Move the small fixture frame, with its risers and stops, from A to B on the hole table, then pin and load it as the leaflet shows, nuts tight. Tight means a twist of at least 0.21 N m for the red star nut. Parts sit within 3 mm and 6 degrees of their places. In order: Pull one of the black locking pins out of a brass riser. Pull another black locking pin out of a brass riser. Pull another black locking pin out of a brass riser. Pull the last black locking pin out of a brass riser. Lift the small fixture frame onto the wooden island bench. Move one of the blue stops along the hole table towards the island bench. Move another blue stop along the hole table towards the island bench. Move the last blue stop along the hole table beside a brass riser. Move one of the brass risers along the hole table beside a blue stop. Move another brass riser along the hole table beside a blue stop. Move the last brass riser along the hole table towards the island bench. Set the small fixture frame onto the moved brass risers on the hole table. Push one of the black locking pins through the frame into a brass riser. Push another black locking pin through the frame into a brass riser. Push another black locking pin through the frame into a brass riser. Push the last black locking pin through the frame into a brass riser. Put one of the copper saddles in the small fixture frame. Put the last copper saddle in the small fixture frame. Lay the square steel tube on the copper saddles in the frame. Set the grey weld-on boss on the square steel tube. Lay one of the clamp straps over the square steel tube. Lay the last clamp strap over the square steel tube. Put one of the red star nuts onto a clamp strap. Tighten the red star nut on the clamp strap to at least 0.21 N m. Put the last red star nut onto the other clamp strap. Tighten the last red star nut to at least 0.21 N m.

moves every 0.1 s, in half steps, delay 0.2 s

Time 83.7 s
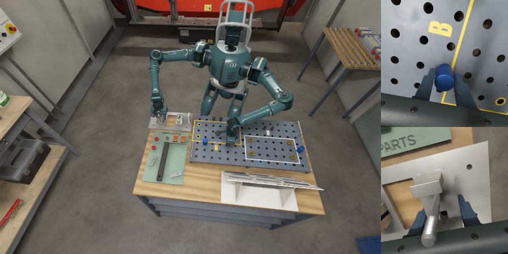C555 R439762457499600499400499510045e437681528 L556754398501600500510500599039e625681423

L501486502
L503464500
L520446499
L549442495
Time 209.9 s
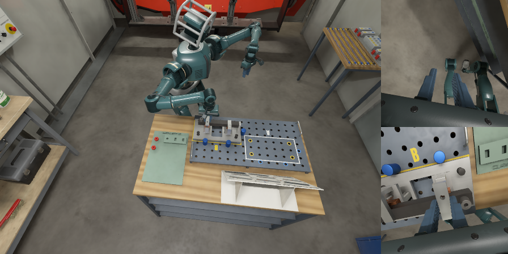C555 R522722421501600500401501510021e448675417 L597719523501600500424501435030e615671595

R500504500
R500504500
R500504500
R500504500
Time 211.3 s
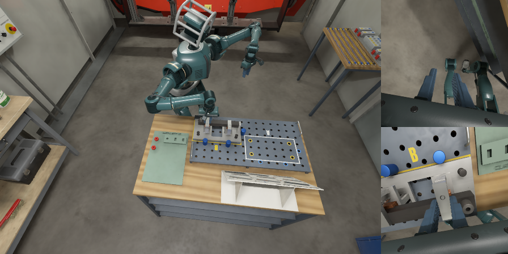C555 R522726421501600500401501510021e448676416 L597719523501600500424501435030e615671595

R500504500
R500504500
hold
hold
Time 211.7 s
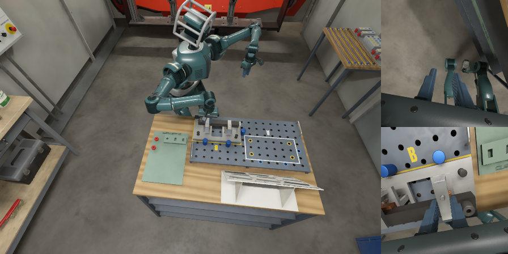C555 R522727421500600500401500510021e447677416 L597719523501600500424501435030e615671595

hold
R500506500
R500512500
R500510500
hold
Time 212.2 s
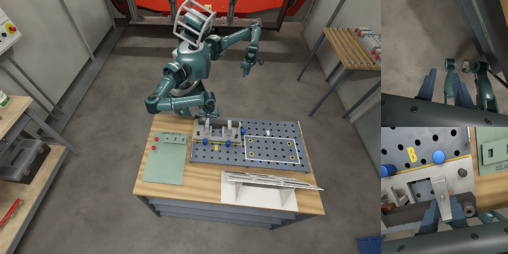C555 R522728421501600500401501510021e447677416 L597719523501600500424501435030e615671595

hold
R500504500500500500511
hold
R500502500
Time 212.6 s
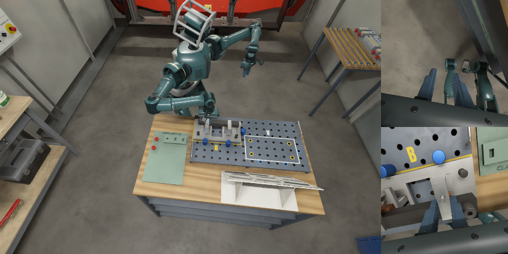C555 R522729421501600500401501510021e447678416 L597719523501600500424501435030e615671595

hold
R498484501
R497460500500498500500
R480440499500488500500
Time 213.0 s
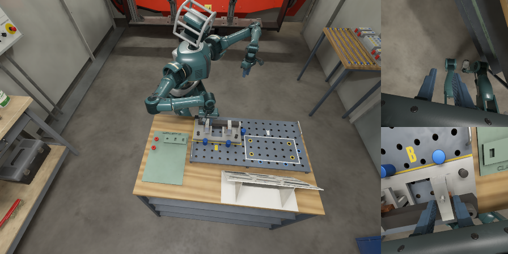C555 R522729421501600500401501510032e447678416 L597719523501600500424501435030e615671595

R451432495500470500500
R420456493500454500503
R401496490500442500500
R393530490498434501500
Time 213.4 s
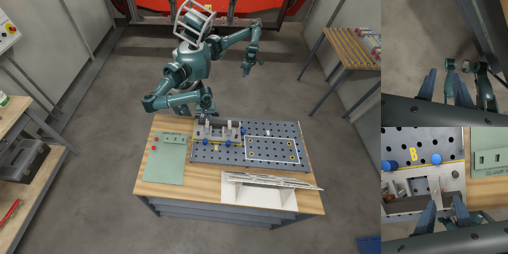C555 R515717420501600500400501496032e443676418 L597719523501600500424501435030e615671595

R391546491500434503500
R394550491501434502504
R394550491500436500500
R393550490500434500500e419570581
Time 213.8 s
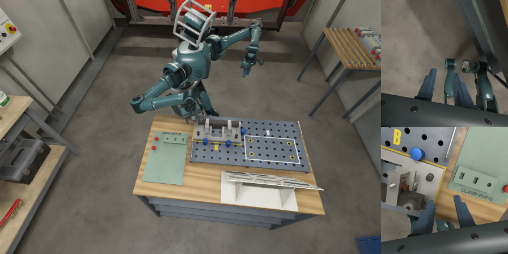C555 R493723419501600499412500452039e424687426 L597719523501600500424500435030e615671596

R394550491498434501500e432562586
R397550491500436500503e435538593
R396552493501436502500e436510600
R394552491498436501500e445484601
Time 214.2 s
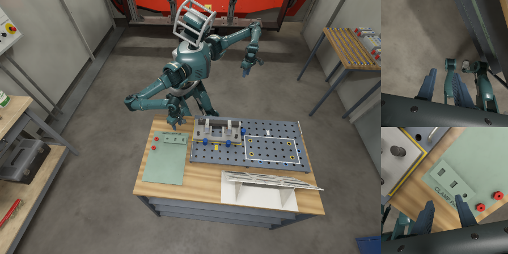C555 R471734417501600500443500418042e407701442 L597719523501600500424501435030e615671596

R396554490498436501500e455476595
R399556490498438501503e467488587
R407556491500442500500e479502571
R423556493500452500500e488504553
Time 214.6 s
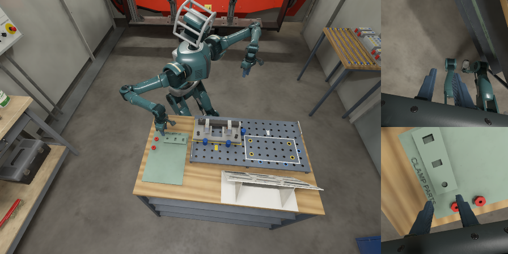C555 R449745415500600500484500401045e395700463 L597719523501600500424501435030e615671596

R451550495498468501500e493506532
R475534498498482501500
R492516499
hold
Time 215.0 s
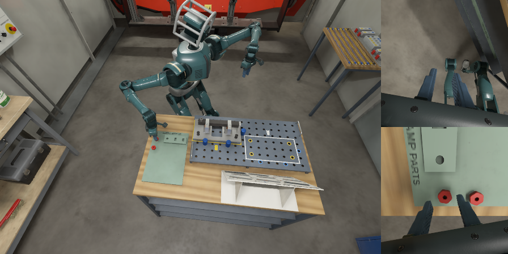C555 R435756414500600499514499401045e392701475 L597719523501600500424501435030e615671595

R500500500
hold
R500508500
R503524497
R503536497
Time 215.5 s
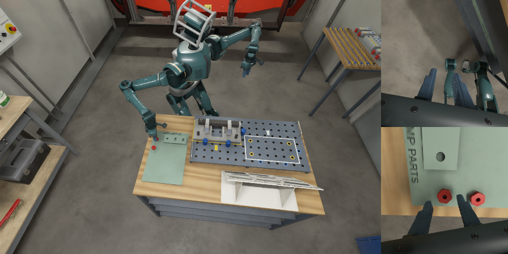C555 R434758414500600499516499401045e392701476 L597719523501600500424501435030e615671595

R503536500
R501526502500500500460
R500514500500500500460
R500504500500500500460
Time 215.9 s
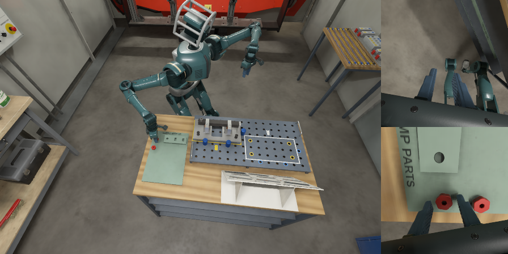C555 R435764414500600500516500401045e392701475 L597719523501600500424501435030e615671595

R500500500500500500467
hold
hold
R503486500500498500500e500508503
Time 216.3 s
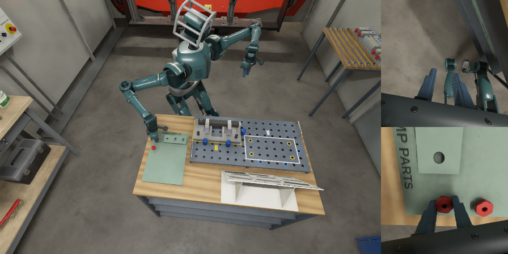C555 R435765414500600500516500401029e392701474 L597719523501600500424501435030e615671595

R507462499500496500500
R523438499500490500500
R545424500500480500500
R569422501500470500500e512494450
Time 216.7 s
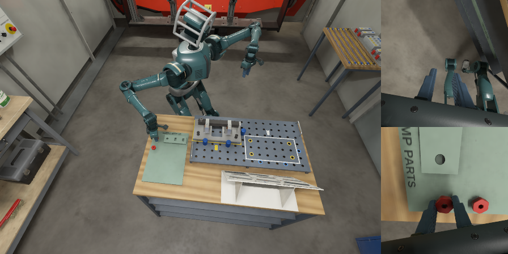C555 R436760414500600499518499402029e392701475 L597719523501600500424501435030e615671595

R588428501500462500500e521492429
R596436501500458500500e530490416
R599446501501458502500e539488408
R601450500500456500500e548488406
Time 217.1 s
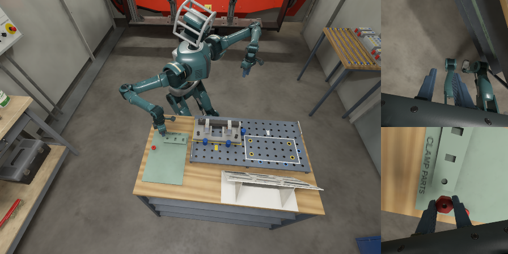C555 R451745414500600499540499408029e394699465 L597719523501600500424501435030e615671595

R606452500502454499500
R606456500502454499500
R606458500500454500500
R608462502500454500500
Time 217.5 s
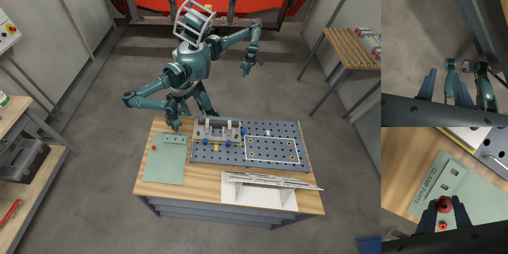C555 R473734414500600499567500426029e404696445 L597719523501600500424501435030e615671595

R608462502500454500500
R609464501502452499500
R611466499500452497500
R609468501499454498500e600466453
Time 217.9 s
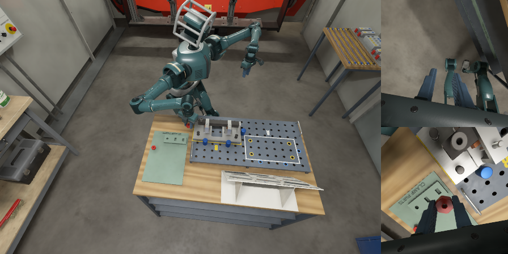C555 R495726414499600499588500452029e422690427 L597719523501600500424501435030e615671595

R609468501500454500500
R612468501500452500500
R612472501500452500500
R611474499499452498500
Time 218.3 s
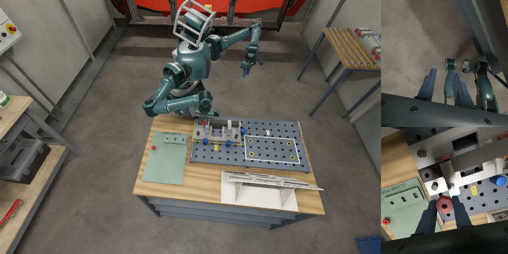C555 R518718414500600500599500484029e444684416 L597719523501600500424501435030e615671595

R611478499500450497500
R609488501500452497500
R602500502499456498500e596486510
R579514500499466498500
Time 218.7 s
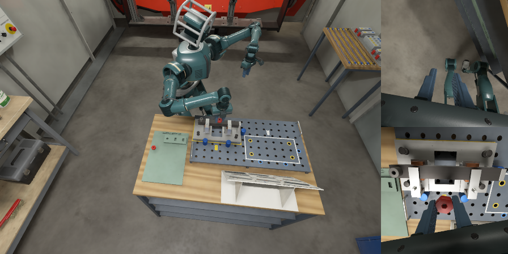C555 R542713414500600500598500520029e467679413 L597719523501600500424501435030e615671595

R546528498499480498500
R521538497499490498500
R506536498
R500526500
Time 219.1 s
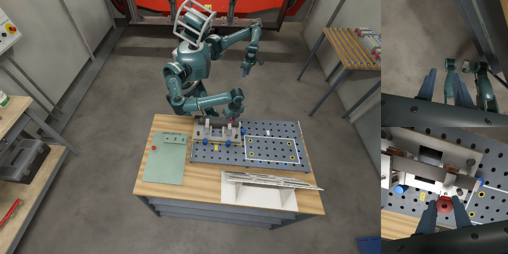C555 R556717414500600499592500540029e483678415 L597719523501600500424501435030e615671595

hold
hold
hold
R500502497
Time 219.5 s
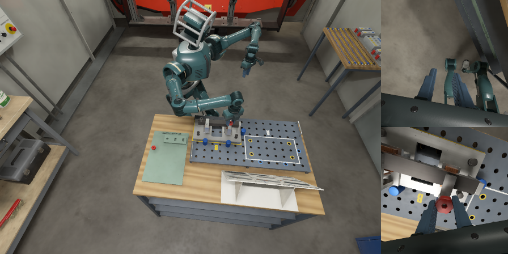C555 R556721414500600499591500541029e483681414 L597719523501600500424501435030e615671595

R500506497
R500508497
R502506499
R500504500
R500504500
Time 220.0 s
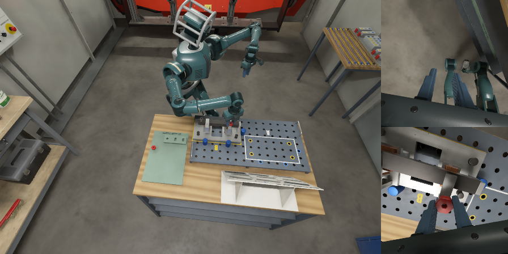C555 R556722413500600499591500541029e483681414 L597719523501600500424501435030e615671595

R500504500
hold
hold
R501500502
hold
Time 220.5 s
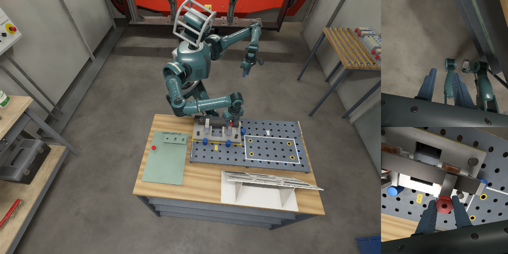C555 R556723413500600499591500541029e483681414 L597719523501600500424501435030e615671596

R501498502
R501498502
R500500500
hold
R500502500
